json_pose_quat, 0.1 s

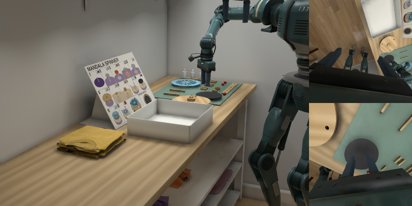R 308 -387 93, 0 -1 -100, -12 -99 1, 34. L 507 51 477, 0 0 -100, 0 -100 0, 110. Base. Camera 1767 1499 668, -50 -82 -28, -86 52 0
{"right": {"position": [0.308, -0.387, 0.093], "rotation": [0.007, 0.998, -0.058, 0.001], "gripper": 0.034}, "left": {"position": [0.507, 0.051, 0.477], "rotation": [0.001, 1.000, 0.000, 0.000], "gripper": 0.110}, "base": [0.000, 0.000, 0.000]}

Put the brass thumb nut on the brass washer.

{"right": {"position": [0.260, -0.418, 0.087], "rotation": [0.007, 1.000, -0.023, 0.001]}}
